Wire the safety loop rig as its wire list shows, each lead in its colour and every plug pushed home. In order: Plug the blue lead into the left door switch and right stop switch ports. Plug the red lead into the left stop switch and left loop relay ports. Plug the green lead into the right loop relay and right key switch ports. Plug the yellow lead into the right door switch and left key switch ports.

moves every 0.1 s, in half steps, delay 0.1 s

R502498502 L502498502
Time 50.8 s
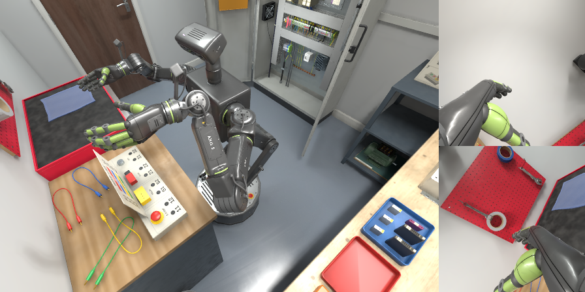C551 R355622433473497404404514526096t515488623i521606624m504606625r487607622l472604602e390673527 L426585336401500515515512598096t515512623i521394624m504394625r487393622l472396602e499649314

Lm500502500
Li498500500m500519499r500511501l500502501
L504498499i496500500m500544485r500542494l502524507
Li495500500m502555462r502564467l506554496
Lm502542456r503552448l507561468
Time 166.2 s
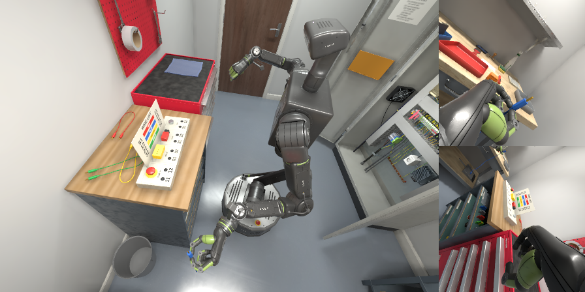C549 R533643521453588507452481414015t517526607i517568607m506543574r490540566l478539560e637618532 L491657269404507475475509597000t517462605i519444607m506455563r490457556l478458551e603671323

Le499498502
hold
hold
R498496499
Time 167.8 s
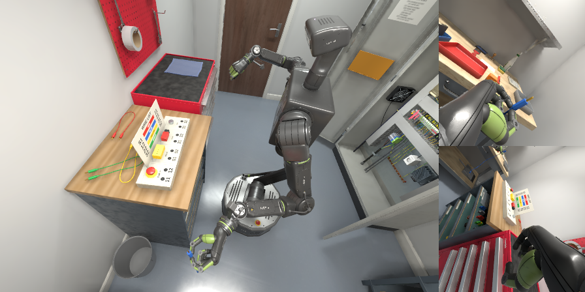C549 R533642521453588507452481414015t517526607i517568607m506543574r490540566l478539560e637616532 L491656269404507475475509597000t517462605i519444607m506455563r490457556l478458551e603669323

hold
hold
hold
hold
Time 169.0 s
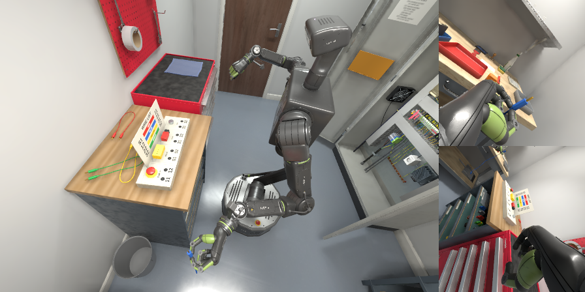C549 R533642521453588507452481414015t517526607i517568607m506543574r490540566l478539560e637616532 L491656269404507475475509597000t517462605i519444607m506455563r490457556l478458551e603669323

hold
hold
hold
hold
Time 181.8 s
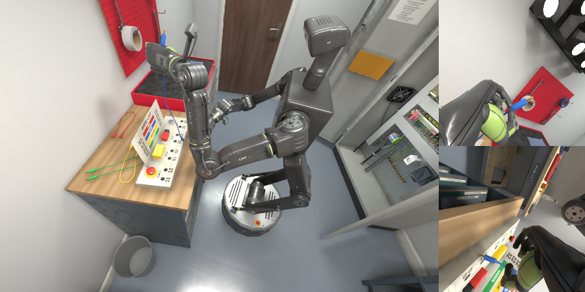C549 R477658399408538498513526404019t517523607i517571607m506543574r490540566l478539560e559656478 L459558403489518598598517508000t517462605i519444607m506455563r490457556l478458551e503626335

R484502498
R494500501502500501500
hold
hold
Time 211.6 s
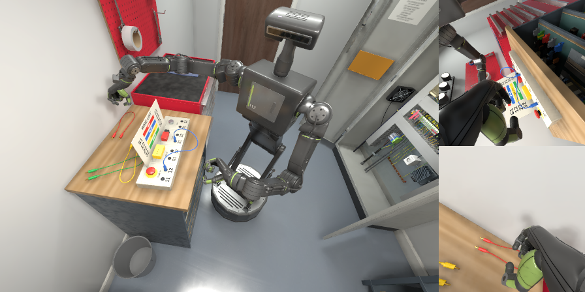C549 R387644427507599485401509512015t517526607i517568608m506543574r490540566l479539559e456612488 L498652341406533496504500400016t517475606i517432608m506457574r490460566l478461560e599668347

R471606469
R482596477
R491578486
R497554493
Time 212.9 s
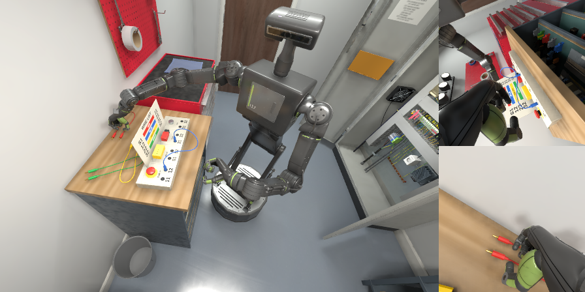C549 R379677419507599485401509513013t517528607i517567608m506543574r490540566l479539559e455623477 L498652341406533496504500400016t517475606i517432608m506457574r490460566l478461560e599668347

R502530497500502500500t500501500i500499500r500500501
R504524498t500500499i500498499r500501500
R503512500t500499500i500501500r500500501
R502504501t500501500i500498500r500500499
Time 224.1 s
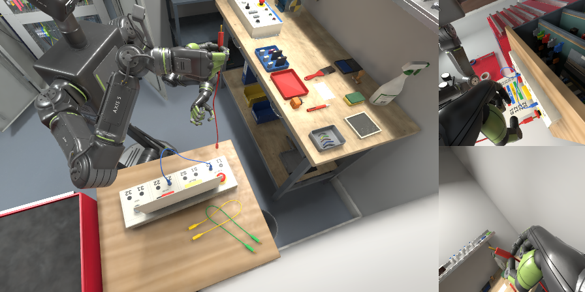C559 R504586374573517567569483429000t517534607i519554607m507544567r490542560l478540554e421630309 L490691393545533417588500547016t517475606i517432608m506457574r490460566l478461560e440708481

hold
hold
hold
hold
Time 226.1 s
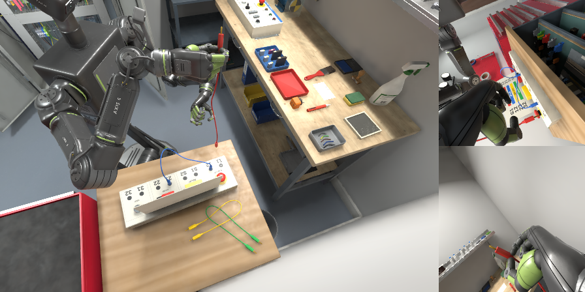C559 R504588374573517567569483429000t517534607i519554608m507544567r490542560l478540554e421631309 L490691393545533417588500547016t517475606i517432608m506457574r490460566l478461560e440708481

R497536495
R501526488
R505512484
R507502478
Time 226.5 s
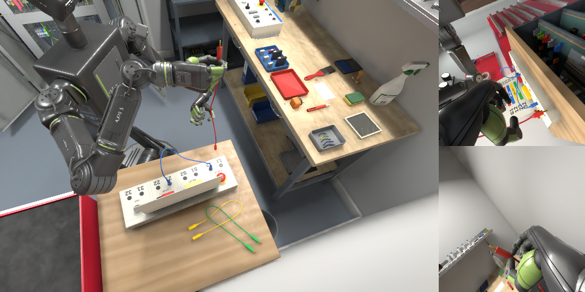C559 R504595372573517567569483429000t517534607i519554608m507544567r490542560l478540554e419636306 L490691393545533417588500547016t517475606i517432608m506457574r490460566l478461560e440708481

R508498477
R508498477
R508496477
R508496477e489498492
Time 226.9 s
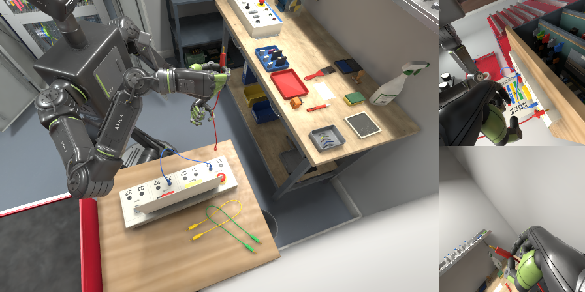C559 R506596367573517567569483429000t517534607i519554608m507544567r490542560l478540554e417638305 L490691393545533417588500547016t517475606i517432608m506457574r490460566l478461560e440708481

R508498477e489500492
R507498478e489502492
R508498477
R507496478
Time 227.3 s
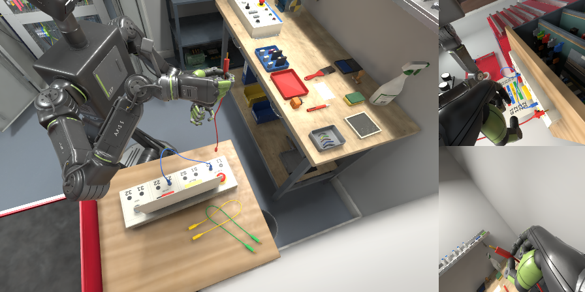C559 R508596362573517567569483430000t517534607i519554608m507544567r490542560l478540554e414638303 L490691392545533417588500547016t517475606i517432608m506457574r490460566l478461560e440708481

R504496486
R502498492
R501498497
hold
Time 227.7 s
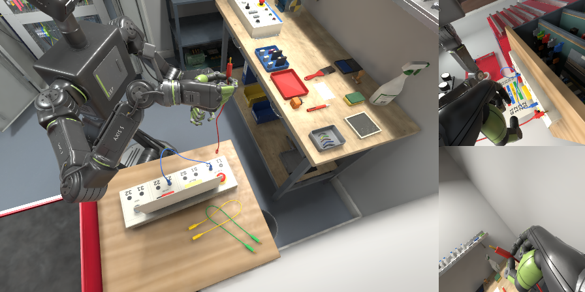C559 R510596358573517567569483429000t517534607i519554608m507544567r490542560l478540554e413638302 L490691392545533417588500547016t517475606i517432608m506457574r490460566l478461560e440708481

hold
hold
hold
hold
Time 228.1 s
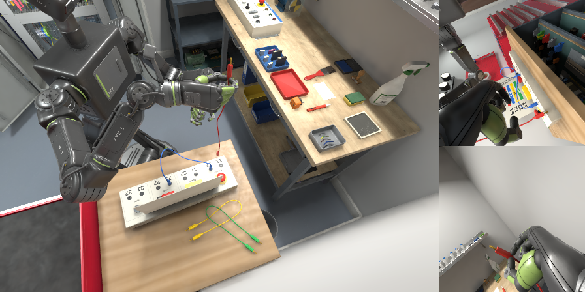C559 R510596358573517567569483429000t517534607i519554608m507544567r490542560l478540554e413638302 L490691392545533417588500547016t517475606i517432608m506457574r490460566l478461560e440708481

hold
hold
hold
hold
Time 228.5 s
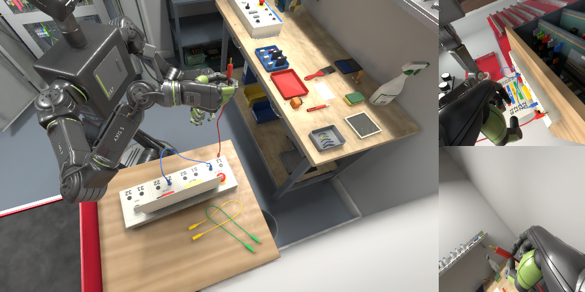C559 R510596358573517567569483429000t517534607i519554608m507544567r490542560l478540554e413638302 L490691392545533417588500547016t517475606i517432608m506457574r490460566l478461560e440708481

hold
Rt500501499i500497498 L500498496t500503500i500497500
L503500489502500499500
L509502475e520486491
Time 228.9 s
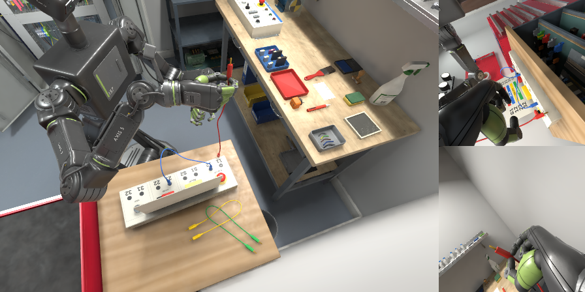C559 R510596358573517567569483429000t517534607i519554608m507544567r490542560l478540554e413638302 L490691392545533417588500547016t517475606i517431608m506457574r490460566l478461560e440708481

L514504463504500500500e532478492
L521508450505502502500e540472481
L525508441507502501500e546466476
L525508437506500499500e550458475
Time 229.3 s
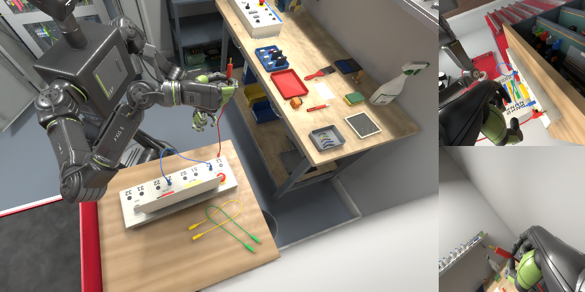C559 R510596358573517567569483429000t517534607i519553608m507544567r490542560l478540554e413638302 L494693384544535417588499547020t517477606i517429608m506457574r490460566l478461560e446703478

L524508439506500499500e549456476
L522508448506500499500e540460474
L517506459504500500500e527470470
L508502473
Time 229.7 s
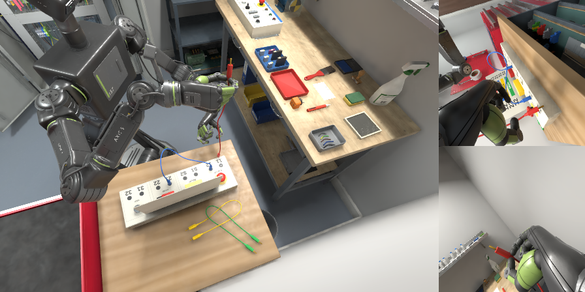C559 R510596357573517567569483429000t517534607i519553608m507544567r490542560l478540554e413638302 L500696371544540419589496546020t517477606i517429608m506457574r490460566l478461560e456695473

L505500484
hold
hold
L497498504502500499500
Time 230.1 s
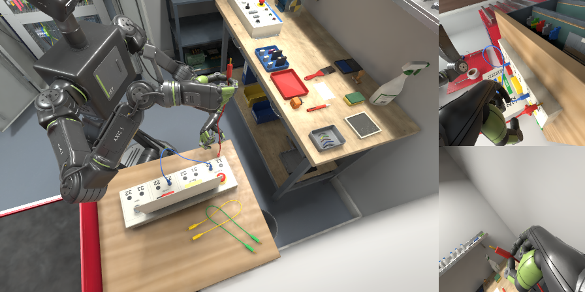C559 R510596357573517567569483429000t517534607i519553608m507544567r490542560l478540554e413638302 L502696366544540420589496546020t517477606i517429608m506457574r490460566l478461560e458692469

hold
L499496503
hold
Lt500499500i500501500
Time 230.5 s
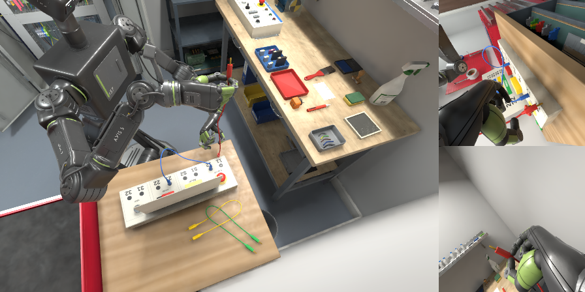C559 R510596358573517567569483429000t517534607i519553608m507544567r490542560l478540554e413638302 L502696366544541420589495546020t517477606i517429608m506457574r490460566l478461560e458692469

L500500500t500495500i500505500
L503504496
L506510490500502500500i500505500
L512514484
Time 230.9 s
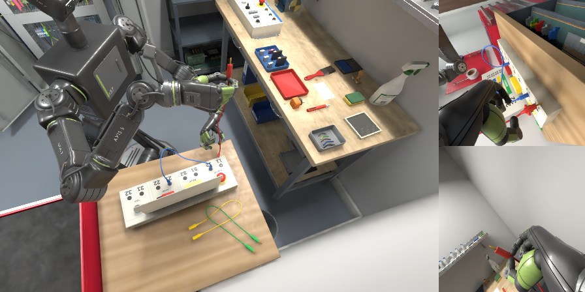C559 R510596358573517567569483429000t517534607i519553608m507544567r490542560l478540554e413638302 L502697366544541420589495546015t517474606i517433608m506457574r490460566l478461560e458692468

L512514480t500499500
L511512478t500503500
L507508483t500500499i501504498m500500499r500500499l501499499
L505504488t500499500i500501500m499500500r500500501l501500500
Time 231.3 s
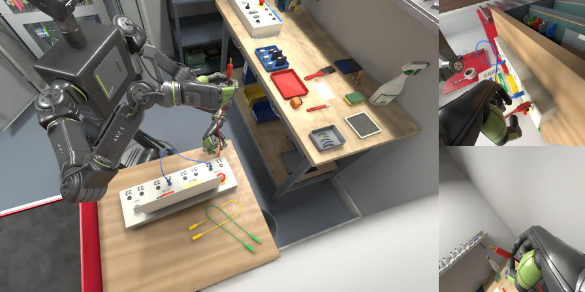C559 R510596357573517567569483429000t517534607i519553608m507544567r490542560l478540554e413638302 L505700361543541419589496545012t517473606i517435608m506457574r490460566l478461560e458690463

L502502495i500502499m500500499r500500499l500500499
Lt500496499i500503499m500500497r500500497l500500498
Lt501499500i500498500m500500501r499500500l500500501
Lt500500501r500500501l500500501
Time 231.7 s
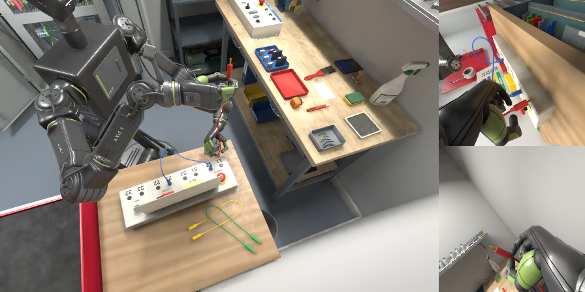C559 R510596357573517567569483429000t517534607i519553608m507544567r490542560l478540554e413638302 L506701359543541419589495545009t517471606i518437607m506457573r490460565l479461559e459689460

Lt500500501i500499501r500500502
Lt500496501i500504501
Lt500495500
Li500505500
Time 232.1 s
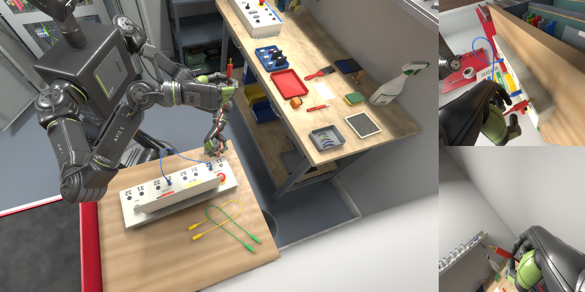C559 R510596358573517567569483429000t517534607i519553608m507544567r490542560l478540554e413638302 L506702359543541420589495545008t517470607i518437608m506457574r490460566l478461560e459690460

L499496503i501505500
Lt500499500i501505500
Lt500503500i501505500
Lt500504500i500505500
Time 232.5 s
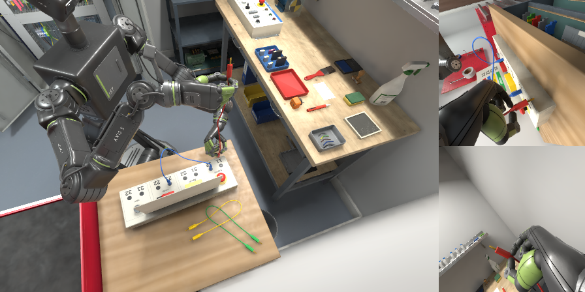C559 R510596358573517567569483429000t517534607i519553608m507544567r490542560l478540554e413638302 L506701359543541420589495545001t517465606i519443608m506457574r490460566l478461560e459689460

Lt500502500
Lt500497499i500502498m500500499
Lt501493498i501504497m500500497r500500497l501500497
Lt501493497i501504497
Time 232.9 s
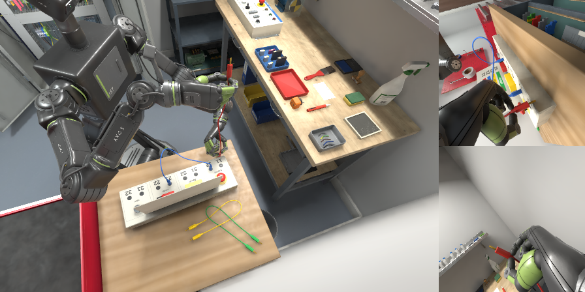C559 R510596358573517567569483429000t517534607i519553608m507544567r490542560l478540554e413638302 L506701359543541420589495545001t517468607i519447608m506457574r490460566l478461560e459689460

Lm500500497r500500497
Lt501494498i501505498m500500497r500500497l501499497
Lm500500497
Lm500500497r500500497
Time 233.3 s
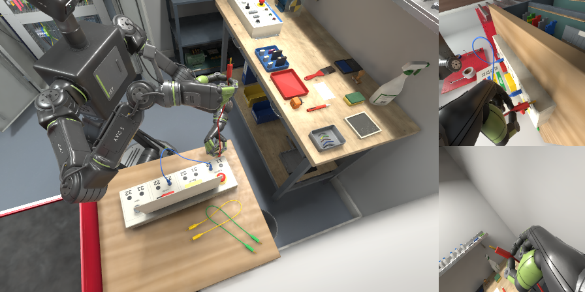C559 R510596358573517567569483429000t517534607i519553608m507544567r490542560l478540554e413638302 L506701359543541420589495545000t518465606i519447607m506457570r490460562l479461556e459689460

Lt500494497m500500497r500500497l500500498
hold
Lt500496498i500503498r500500499
Lt500503500i499494499m500500503r500500502l500500502
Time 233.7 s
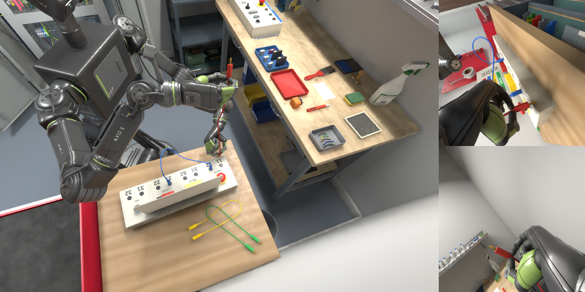C559 R510596358573517567569483429000t517534607i519553608m507544567r490542560l478540554e413638302 L506701359543541420589495545000t517465606i519447608m506457567r490460559l479460553e459689460

Lt500510501i498485500m500500506r500499505l500501503
Lt500511501i498483500
Lt499510500m500500505r500500504
Ll500500502
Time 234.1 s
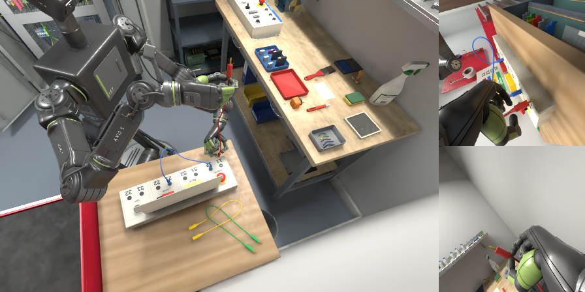C559 R510596358573517567569483429000t517534607i519553608m507544567r490542560l478540554e413638302 L506701359543541420589495545013t517473607i518434608m506457571r490459563l479461556e459689460

Lt500502500r500500502
hold
Ll500500502
hold
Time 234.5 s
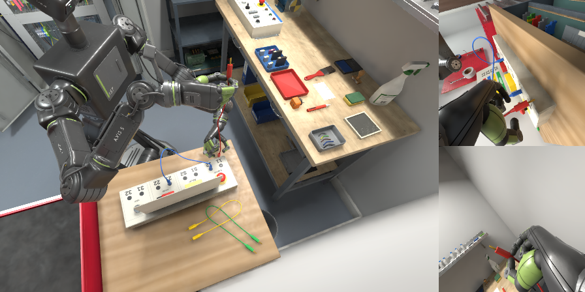C559 R510596358573517567569483429000t517534607i519553608m507544567r490542560l478540554e413638302 L506701359543541420589495545020t517478607i517429608m506457574r490459565l478461558e459689460

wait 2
L497498504
L497496506
L492492515
L486486525
L482482534
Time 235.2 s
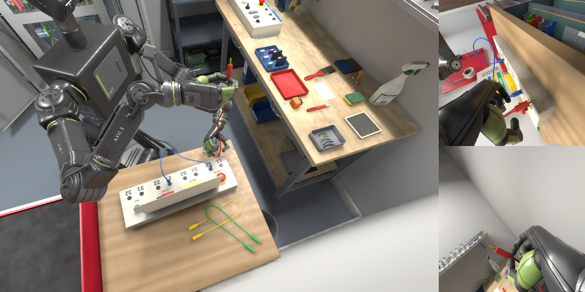C559 R510596357573517567569483429000t517534607i519553608m507544567r490542560l478540554e413638302 L506701360543541420589495545020t517478607i517429608m506457574r490459566l478461559e459690462

L481478537
L482482534
L486484528
L492490518
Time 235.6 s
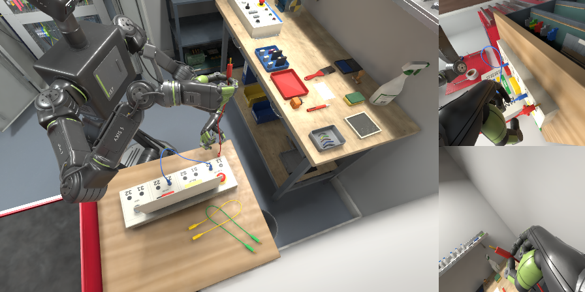C559 R510596358573517567569483429000t517534607i519553608m507544567r490542560l478540554e413638302 L502697367543541420589495545020t517478607i517429608m506457574r490459566l478461559e458693469

L495496507
hold
hold
Lt500499500i500501500
L503500496499500498500t500495500i500505500
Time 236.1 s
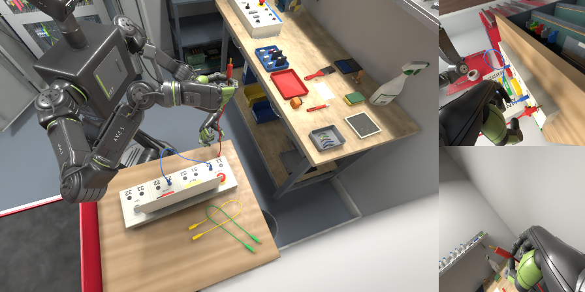C559 R510596357573517567569483429000t517534607i519553608m507544567r490542560l478540554e413638302 L501697369543541420589495545020t517478607i517429608m506457574r490459566l478461559e457693471

L507504487
L511508478i500505500
L513512473i500503500
L514512475502500499500t500499500
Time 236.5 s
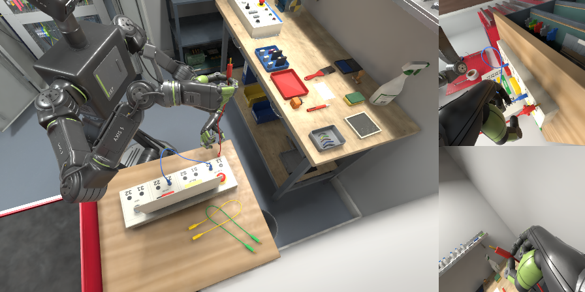C559 R510596358573517567569483429000t517534607i519553608m507544567r490542560l478540554e413638302 L503698366543540419589495545013t517473607i517433608m506457574r490459566l478461559e458692468

L512510476t500502499
L508508482t500499499i500504499m500500499r500500499l501500499
L505504488t500500499i500501499m500499500r500501500l501500500
L503500496t501497499i501503498m500500499r500500499l500500499
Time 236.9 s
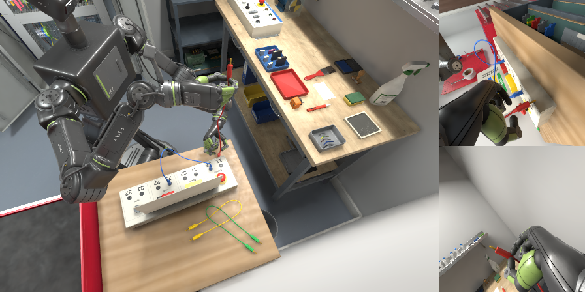C559 R510596357573517567569483429000t517534607i519553608m507544567r490542560l478540554e413638302 L506701361543541420589494545012t517473606i518436608m506457574r490459565l479461559e459690462

Lt501499501i500498501m500500501r500500501l500500501
hold
Lt500500501i499498501
Lt499495500i500505500
Lt500495500
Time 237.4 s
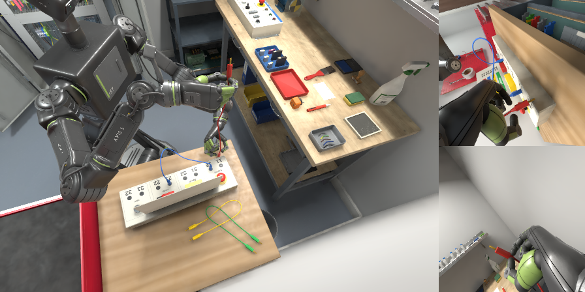C559 R510596358573517567569483429000t517534607i519553608m507544567r490542560l478540554e413638302 L506701360543541420589494545010t518471607i518435608m506457574r491459566l479461560e459690461

Li501505500
Lt500498500i500505500
Li501505500
Lt500498500i501505500
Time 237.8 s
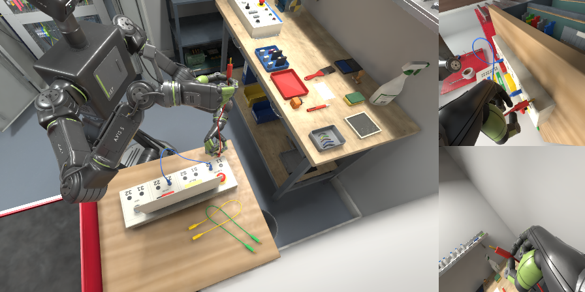C559 R510596358573517567569483429000t517534607i519553608m507544567r490542560l478540554e413638302 L506701360543541420589494545002t518466607i518441608m506457574r491459566l479461560e459690461

Lt500497500i501505500
Lt500497500i500505500
Lt500500499i500501499
Lt501498497i501503497m500500498r500500498l500500498
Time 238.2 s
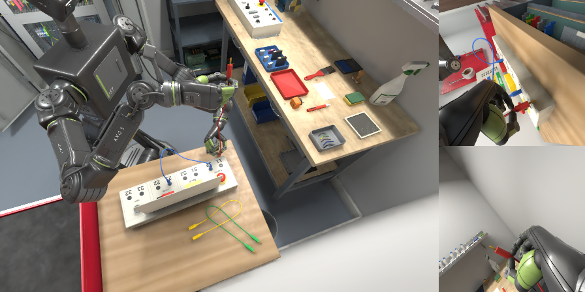C559 R510596358573517567569483429000t517534607i519553608m507544567r490542560l478540554e413638302 L506701360543541420589494545000t517465607i519446609m506457574r491459566l479461560e459690461

Lt501495496i501505496m500500497r500500497l501500497
Lt501495497i501504497m500500497
Lt500495498i500505497m500500497r499500497l501499497
Lm500500497r499500497
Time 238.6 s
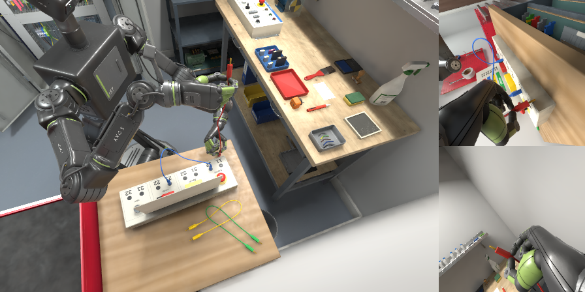C559 R510596358573517567569483429000t517534607i519553608m507544567r490542560l478540554e413638302 L506701360543541420589494545000t518464606i519447608m506457572r491460563l479461557e459690461

Lm500500497l500500498
Lm500500497r500500497l500500498
hold
R493502504495498498500 L497492499i501506497m500500497r500499497l500499498
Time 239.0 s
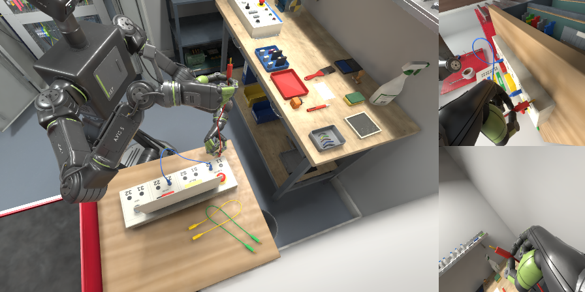C559 R510596358573517567569483429000t517534607i519553608m507544567r490542560l478540554e413638302 L506701360543541420589494545000t518464606i519447608m507457568r490460560l479461554e459690461

R488510504489494497500 L499484494498502501500
R484524504480488492500 L504478478497506504500m500500497r500499498l500499498
R477536503471484488500 L508476464497506506500
R470550503460480485500 L509480452497508506500i501505497m500499498r500499498l500499499e518448445
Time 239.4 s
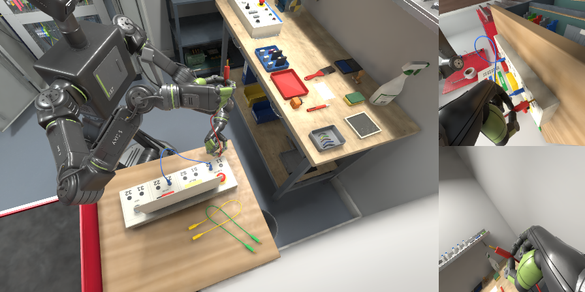C559 R508599358570521568571475435000t517534607i519553608m507544567r490542560l478540554e410639300 L507699357541541419590496544000t518464606i519447608m507457565r490459558l478459552e460687458

R464558505452476482500 L509486452497508506500l500499499e518440445
R463562506449474482500t500502499 L508490464497506506500m500499499r500499499e513446452
R461564507448472480500 L505494479r500499499e506462465
R463558511451474481500i501497498
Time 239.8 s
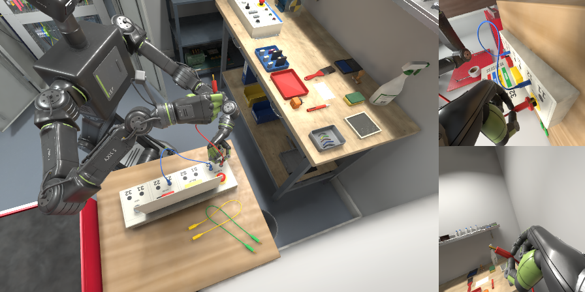C559 R501612358562536570576448460000t517534607i519553608m507544567r490542560l478540554e398642295 L509696347535541415592502539000t518464606i519447608m507456563r490458556l478458551e463676447

R466550509455478483500t500503498m500500499r500500499l501501499e455470488 L498496501500500500500e499492494
R470548507458480486500m500500498r500500498 Le501494493
R473544505463480486500 L497498504
R472544508464482488500t500501499i500498499e489526497 Le499496494
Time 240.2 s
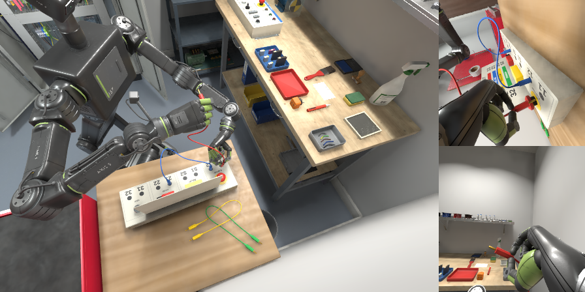C559 R494625359555552565572431494000t517535606i519553607m507544567r490542559l479541553e387637292 L510696346534541415592503539000t518464606i519447608m507455563r490457556l478458551e463674445

R469548510460480485500r500500501e493548499
R464556510454474482500m500500501l500499501e490544498
R460562510448472480500e486534499
R457564514446472479500m500500502r500500501
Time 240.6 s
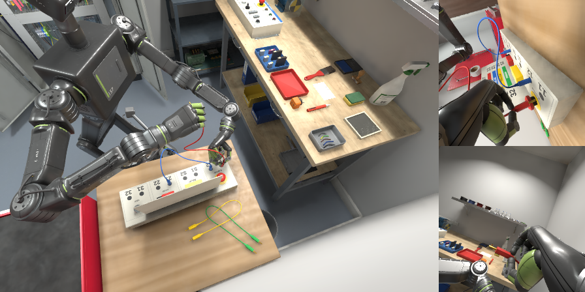C559 R487637359552564556563427526000t517535606i519553607m507544566r490542559l479541553e384644291 L510696346534541415592503539000t518464606i519447608m507455563r490457556l478458551e463674445

R457564514446472479500
R458568511444472480500
R460568510444472480500
R460566510446472479500
